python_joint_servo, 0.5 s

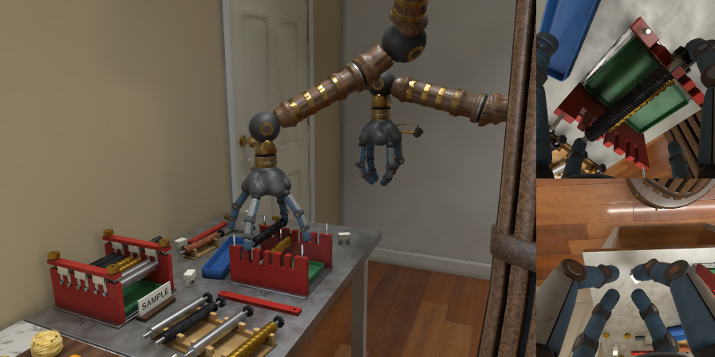R joints -58 -5 31 110 2 -105 -44, 464 -76 981, 0 -1 -100, 32 95 -1, 31, tips 0 -25 178, 26 0 179, 0 26 178, -26 0 179. L joints -50 55 125 94 -48 -64 53, 516 303 885, 0 0 -100, 48 -88 0, 195, tips 0 107 179, 116 0 177, 0 -107 179, -115 0 177. Torso joints 670. Base. Camera -462 944 1309, 81 -54 -23, -56 -83 -3
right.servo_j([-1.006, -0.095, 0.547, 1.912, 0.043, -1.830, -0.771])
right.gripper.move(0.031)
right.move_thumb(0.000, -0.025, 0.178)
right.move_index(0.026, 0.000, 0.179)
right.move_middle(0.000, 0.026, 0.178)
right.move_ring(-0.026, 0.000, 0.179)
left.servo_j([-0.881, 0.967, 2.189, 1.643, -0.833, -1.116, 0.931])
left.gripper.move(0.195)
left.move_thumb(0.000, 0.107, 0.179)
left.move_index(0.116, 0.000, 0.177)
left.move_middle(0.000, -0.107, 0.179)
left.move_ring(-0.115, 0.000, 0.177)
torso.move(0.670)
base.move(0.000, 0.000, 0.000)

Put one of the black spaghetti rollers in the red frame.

right.move_thumb(0.000, -0.026, 0.178)
right.move_index(0.027, 0.000, 0.179)
right.move_middle(0.000, 0.025, 0.178)
left.servo_j([-0.852, 0.921, 2.193, 1.540, -0.833, -1.067, 0.968])
left.gripper.move(0.180)
left.move_thumb(0.000, 0.085, 0.184)
left.move_middle(0.000, -0.074, 0.185)
